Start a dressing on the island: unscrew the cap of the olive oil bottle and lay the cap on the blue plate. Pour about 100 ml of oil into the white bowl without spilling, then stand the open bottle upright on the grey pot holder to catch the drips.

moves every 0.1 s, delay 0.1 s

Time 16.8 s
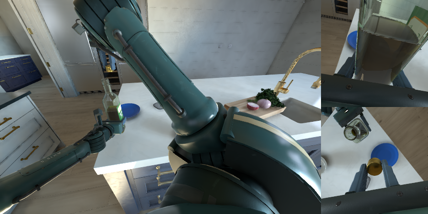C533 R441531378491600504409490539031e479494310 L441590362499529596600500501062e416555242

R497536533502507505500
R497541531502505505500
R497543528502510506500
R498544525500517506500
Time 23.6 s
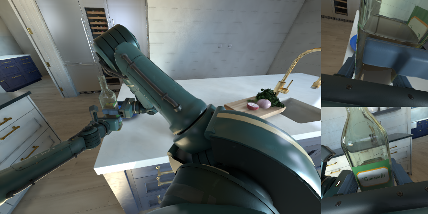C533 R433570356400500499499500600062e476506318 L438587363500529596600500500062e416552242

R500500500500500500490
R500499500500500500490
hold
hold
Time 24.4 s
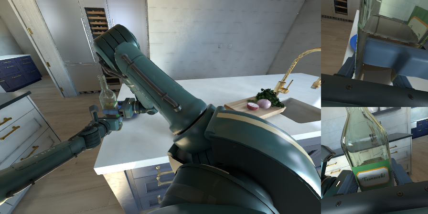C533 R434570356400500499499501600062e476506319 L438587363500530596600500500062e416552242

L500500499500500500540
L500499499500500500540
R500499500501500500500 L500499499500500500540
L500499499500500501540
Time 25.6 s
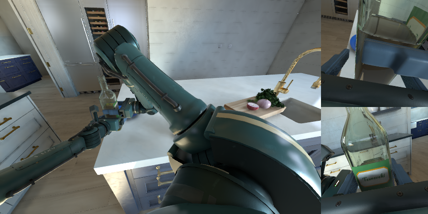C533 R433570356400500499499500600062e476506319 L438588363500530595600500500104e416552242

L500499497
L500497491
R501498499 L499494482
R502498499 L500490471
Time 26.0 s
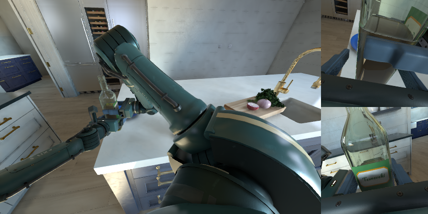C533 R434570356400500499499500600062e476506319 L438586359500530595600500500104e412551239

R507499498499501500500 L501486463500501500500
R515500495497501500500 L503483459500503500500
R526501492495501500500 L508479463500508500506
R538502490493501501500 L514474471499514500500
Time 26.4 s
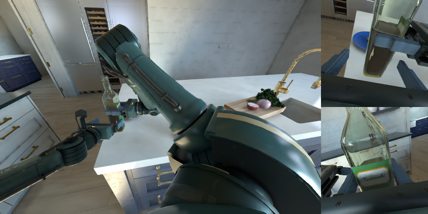C533 R440571355400501500500505600062e477506320 L439579343505529595600500495106e401544228

R546503488491502501500 L520470481499520500500
R550504487490502501500e518502519 L524466488499524500500
R550504486490501500500e532498526 L525464490499527500500
R551504486490501501500e543495530 L526464491499528501500
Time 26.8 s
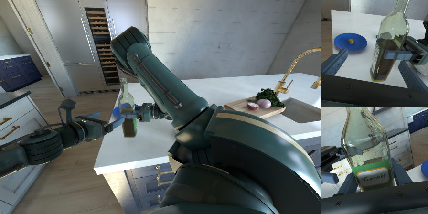C533 R461572350400501503503519598062e486506329 L449564336537531588592500462110e400526223

R552503485490502501500e548497529 L527464491499528501500
R552504485490502501500e551500527 L526464491499527500500
R550503485490501501500e556500523 L523467490499524500500
R550504484489501501500e561500518 L518474491499520500500
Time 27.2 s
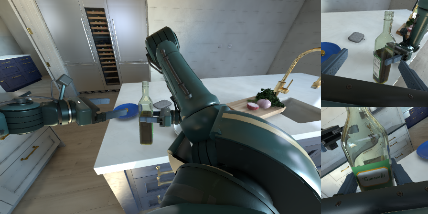C533 R484574344400501506506533594062e508506340 L460549332567532567570500429110e407512226

R550503482489502501500e564501512 L513482494500514500500
R549502479489502502500e560502508 L507490496500508500500
R547501476489501502500e556504503 L503495498500504500500
R545501474489501501500e553504498 L501499499
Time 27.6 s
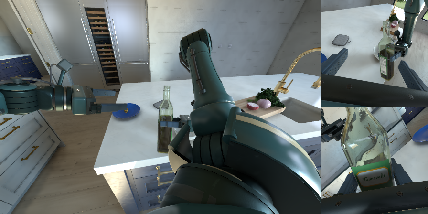C533 R505576336400500509508547588062e533507344 L463544331576533556559500419110e410510228

R543501473488501501500e548505495
R541501473487500502500e544507493
R535502476487500502500e536509493
R527505481486500502500e525513497
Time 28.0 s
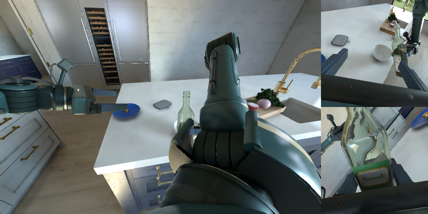C533 R523577325400501510508562578062e552509342 L464544331576533556559500419110e410511228

R517508486484500502500
R508510492482500502500
R502511495482500502500
R500512496482500502500
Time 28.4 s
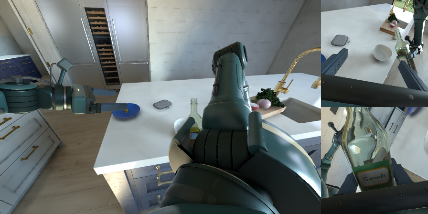C533 R528581321400500510506580560062e557516343 L464543331576533556559500419110e410511228

R500510496484500502500
R499509496485500501500
R499508495486500501500
R499506495488500502500
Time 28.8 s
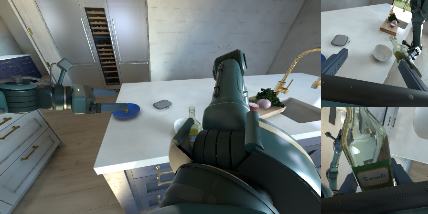C533 R528586319400500510504592540062e559521343 L464543331576533556559500419110e410511228

R500505495489500501500
R500506495489500501500
R499506495490500501500
R499504496491500501500
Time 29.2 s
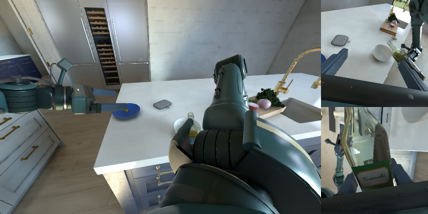C533 R527589317400500510503597525062e561524343 L464543331576533556559500419110e410511228

R500503497492501501500
R500502498495500501500
R500500499497500501500
hold
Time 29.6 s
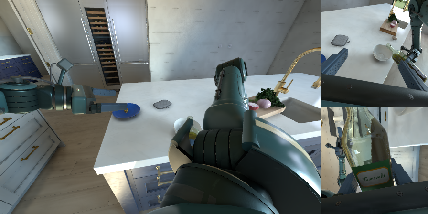C533 R527590316401500510502598518062e562526343 L464543331576533556559500419110e410511228

hold
hold
hold
hold
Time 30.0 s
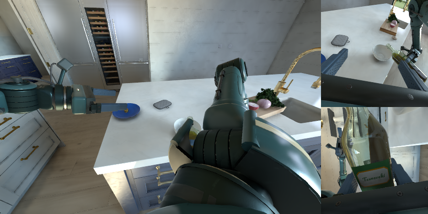C533 R527590316401500510502598517062e562526343 L464543331576533556559500419110e410511228

R499498500
hold
hold
hold
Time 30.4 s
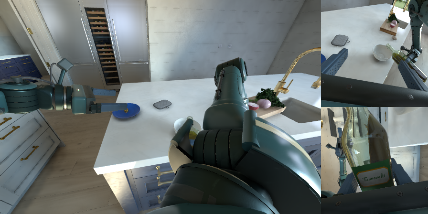C533 R527590316401500510502598517062e562525343 L464543331576533556559500419110e410511228

hold
hold
hold
hold
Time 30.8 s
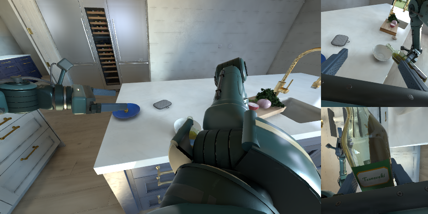C533 R527590316401500510502598518062e562525343 L464543331576533556559500419110e410511228

hold
hold
R500498499498500500500
R500496499496500500500
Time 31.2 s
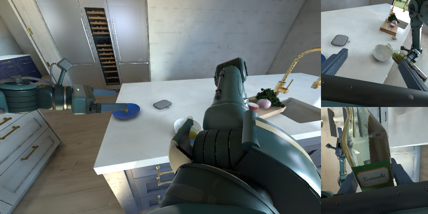C533 R527590316401500510502599517062e562525343 L464543331576533556559500419110e410511228

R500495498493500501500
R500494498492500501500
R500493498491500501500
R500493498491500501500
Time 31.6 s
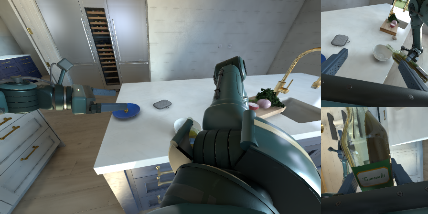C533 R527588316401501510501600506062e560524344 L464543331576533556559500419110e410511228

R500494498493500501500
R500495499495500501500
hold
hold
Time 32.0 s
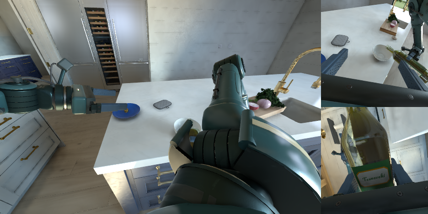C533 R527586315401501510500600498062e559523344 L464543331576533556559500419110e410511228

hold
hold
hold
hold
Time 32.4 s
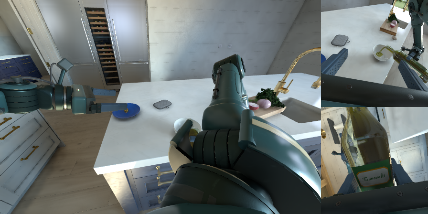C533 R527586315401501510500600498062e559523344 L464543331576533556559500419110e410511228

hold
hold
hold
hold
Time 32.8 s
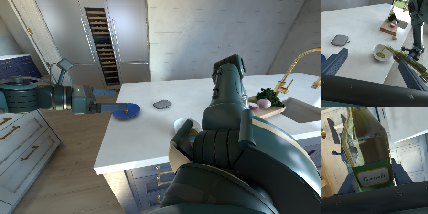C533 R527586315401500510500600498062e559523344 L464543331576533556559500419110e410511228

hold
hold
hold
hold
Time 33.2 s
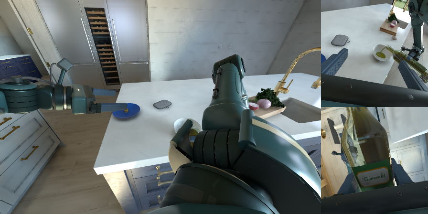C533 R527586315401500510500600498062e559523344 L464543331576533556559500419110e410511228

hold
hold
hold
hold
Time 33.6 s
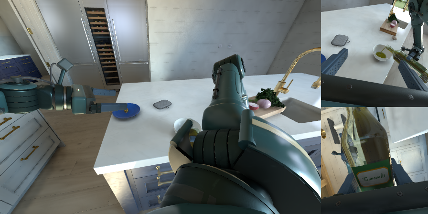C533 R527586315401500510500600498062e559523344 L464543331576533556559500419110e410511228

hold
hold
hold
hold
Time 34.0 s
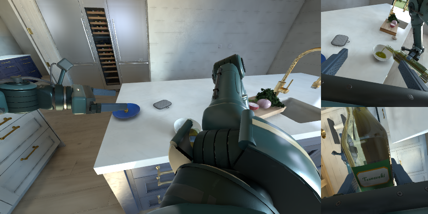C533 R527586315401500510500600498062e559523344 L464543331576533556559500419110e410511228

hold
hold
hold
hold
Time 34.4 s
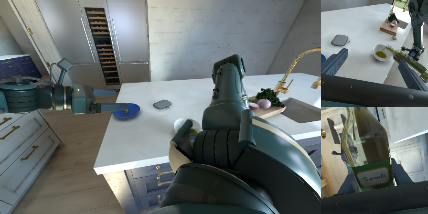C533 R527586315401500510500600498062e559523344 L464543331576533556559500419110e410511228

hold
hold
hold
hold
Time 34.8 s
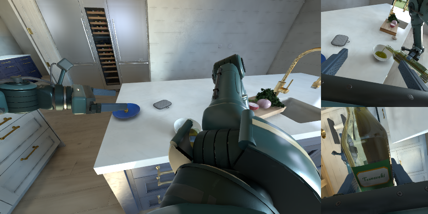C533 R527586315401500510500600498062e559523344 L464543331576533556559500419110e410511228

hold
hold
hold
hold
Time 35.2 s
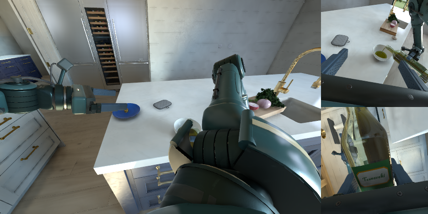C533 R527586315401500510500600498062e559523344 L464543331576533556559500419110e410511228

hold
R500500500503500500500
R500500501506500500500
R500501502511500499500
